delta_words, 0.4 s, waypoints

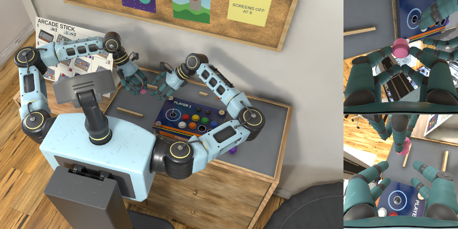R -74 1023 876, -71 71 -1, 6 7 100, 41, tips 19 -29 131, 19 29 131, -19 28 131, -19 -28 131. L -151 1012 871, 38 87 -32, 81 -48 -35, 28, tips 18 22 131, 19 -22 131, -19 -7 127, -19 8 127. Base. Camera 1227, -1 81 59, 100 1 0

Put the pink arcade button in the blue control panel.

R right 33 down 10 near 16 tipaway 1 tipright 33 close 1t500500500m500500500r500500500 L left 75 up 4 away 32 tipaway 5 cw 2 tipleft 19 close 15t500489497i500516495m500500500r500499499 B500500500
